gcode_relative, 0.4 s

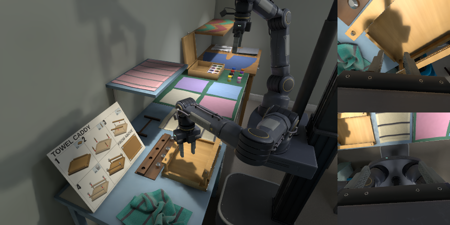R 309 -5 517, 0 0 -100, 0 -100 0, 110. L 398 383 136, -11 10 -99, -69 -72 1, 44. Base. Camera 188 1044 794, 35 -76 -54, -91 -42 0

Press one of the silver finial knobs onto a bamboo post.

T2 G91 G1 X40.9 Y8.9 Z-2.1 A-2.4 B-2.3 C15.4 S43.9
